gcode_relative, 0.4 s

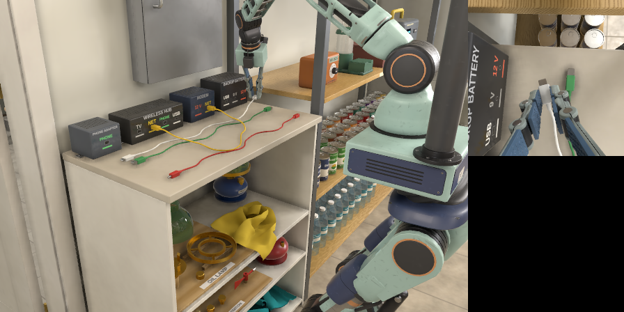R 625 -255 921, 11 -33 -94, -95 -31 0, 16. Base. Camera -238 1017 1315, 55 -74 -39, -80 -60 0

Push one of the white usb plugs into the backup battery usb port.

G91 G1 X-4.8 Y23.0 Z8.1 A0.1 B-0.1 C30.1 S0.0
